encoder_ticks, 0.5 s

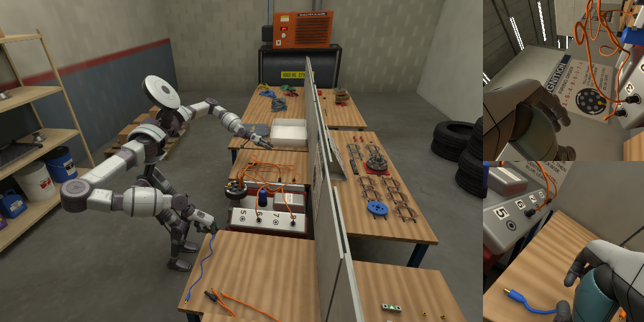R joints 106 104 -104 132 45 -42 50, 489 -490 100, 3 -1 -100, 100 -4 3, 14, tips 24 34 134, 26 83 135, 8 54 93. L joints 89 77 -85 117 -67 -17 102, 748 301 215, 88 -6 -48, -26 78 -57, 35, tips 21 -30 153, 34 -85 154, 10 -86 155. Torso joints 457. Base. Camera 889 -1418 1148, -18 84 -52, 98 18 -4
3259,3227,866,3550,2559,1566,2622,14,24,34,134,26,83,135,8,54,93,3056,2927,1083,3378,1284,1850,3206,35,21,-30,153,34,-85,154,10,-86,155,457,0,0,2048

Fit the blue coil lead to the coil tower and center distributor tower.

3235,3193,830,3523,2493,1578,2698,15,24,34,134,26,83,135,8,54,92,3055,2927,1084,3378,1281,1851,3208,35,21,-30,153,34,-86,154,10,-86,155,457,0,0,2048
